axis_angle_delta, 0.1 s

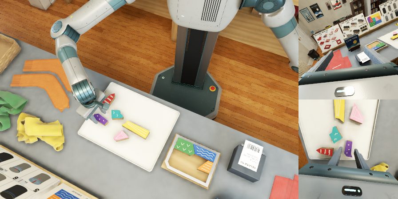R 576 -349 61, 0 0 -100, 95 -33 0, 50. L 453 483 342, 88 -35 -33, -42 -89 -19, 128. Base. Camera 905 39 1115, -40 -16 -90, -27 96 -4

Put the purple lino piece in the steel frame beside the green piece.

right position: 0.0 0.0 -0.5
left position: 0.0 0.0 0.0; rotation: 0.20 -0.97 -0.10 0.1
base: 0.0 0.0 0.0
